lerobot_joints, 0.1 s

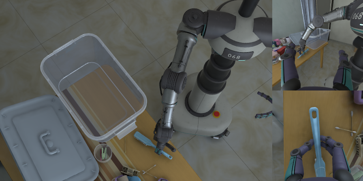R joints 81 12 13 46 -19 -22 30, 447 -229 32, 26 1 -97, 85 -47 23, 8, tips 0 -11 96, 8 9 96, -8 9 97. L joints 121 57 29 111 27 -57 -49, 286 105 329, -8 -99 -7, -99 9 -11, 83, tips 0 50 96, 8 -49 97, -8 -49 97. Torso joints 358. Camera 818 -311 1611, -38 -4 -93, -14 99 2
{"right_j1.pos": 81.4, "right_j2.pos": 11.6, "right_j3.pos": 13.2, "right_j4.pos": 45.7, "right_j5.pos": -19.2, "right_j6.pos": -22.1, "right_j7.pos": 30.1, "right_grip.pos": 10, "right_thumb_x.pos": 0.0, "right_thumb_y.pos": -11.2, "right_thumb_z.pos": 96.0, "right_index_x.pos": 7.6, "right_index_y.pos": 8.5, "right_index_z.pos": 96.5, "right_middle_x.pos": -7.6, "right_middle_y.pos": 8.6, "right_middle_z.pos": 96.6, "left_j1.pos": 120.9, "left_j2.pos": 56.9, "left_j3.pos": 29.1, "left_j4.pos": 110.8, "left_j5.pos": 27.4, "left_j6.pos": -57.5, "left_j7.pos": -48.5, "left_grip.pos": 100, "left_thumb_x.pos": 0.0, "left_thumb_y.pos": 50.0, "left_thumb_z.pos": 96.0, "left_index_x.pos": 7.6, "left_index_y.pos": -49.4, "left_index_z.pos": 96.7, "left_middle_x.pos": -7.6, "left_middle_y.pos": -49.4, "left_middle_z.pos": 96.7, "t1.pos": 357.8}

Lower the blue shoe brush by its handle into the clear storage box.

{"right_j1.pos": 87.6, "right_j2.pos": 9.9, "right_j3.pos": 10.7, "right_j4.pos": 51.4, "right_j5.pos": -18.9, "right_j6.pos": -22.3, "right_j7.pos": 33.1, "right_grip.pos": 0, "right_thumb_x.pos": 0.0, "right_thumb_y.pos": 4.4, "right_thumb_z.pos": 87.8, "right_index_x.pos": 7.6, "right_index_y.pos": -2.5, "right_index_z.pos": 91.6, "right_middle_x.pos": -7.6, "right_middle_y.pos": -2.1, "right_middle_z.pos": 92.0, "left_j1.pos": 120.9, "left_j2.pos": 56.9, "left_j3.pos": 29.0, "left_j4.pos": 110.8, "left_j5.pos": 27.4, "left_j6.pos": -57.5, "left_j7.pos": -48.5, "left_grip.pos": 100, "left_thumb_x.pos": 0.0, "left_thumb_y.pos": 50.0, "left_thumb_z.pos": 96.0, "left_index_x.pos": 7.6, "left_index_y.pos": -49.4, "left_index_z.pos": 96.7, "left_middle_x.pos": -7.6, "left_middle_y.pos": -49.4, "left_middle_z.pos": 96.7, "t1.pos": 357.8}
